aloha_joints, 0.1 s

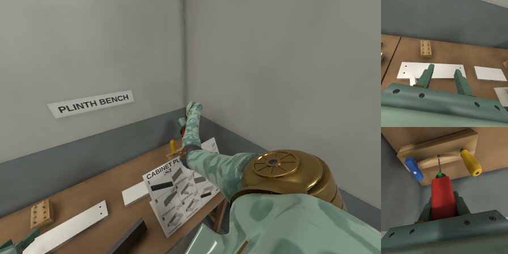R joints 56 15 54 65 136 101 106, 552 -607 246, 52 -12 -84, 24 97 1, 42. L joints 63 42 -86 101 30 -45 -107, 572 118 218, 73 -38 -56, -45 -90 2, 50. Torso joints 461. Base. Head -53 32. Camera 86 -72 701, 51 -68 -53, -80 -60 0
[1.107, 0.729, -1.498, 1.756, 0.528, -0.777, -1.865, 0.45, 0.975, 0.270, 0.941, 1.127, 2.376, 1.757, 1.855, 0.38, 0.461, 0.000, 0.000, 0.000, -0.923, 0.557]

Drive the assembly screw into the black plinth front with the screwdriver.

[1.106, 0.731, -1.497, 1.757, 0.527, -0.775, -1.865, 0.45, 0.979, 0.268, 0.873, 1.148, 2.299, 1.808, 1.840, 0.29, 0.461, 0.000, 0.000, 0.000, -0.921, 0.558]
